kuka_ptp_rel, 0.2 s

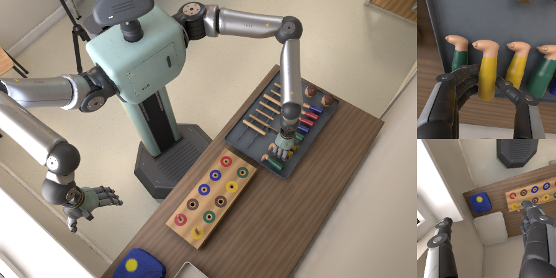R joints -5 141 11 103 -77 49 27, 431 -441 463, 0 0 -100, 0 100 0, 126, tips 0 -75 145, 23 74 147, 0 74 147, -23 74 147. L joints 95 42 -125 90 -53 1 61, 570 290 49, 10 -3 -99, -22 97 -5, 27, tips 0 24 144, 23 -19 147, 0 -21 147, -23 -21 147. Torso joints 772. Base. Camera 882 -292 1454, -37 24 -90, 64 76 -6

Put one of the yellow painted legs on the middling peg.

L: PTP_REL {A1 0.06, A2 -0.37, A3 2.43, A4 -1.49, A5 -1.55, A6 5.00, A7 2.64}
L: GRIP(11.9)
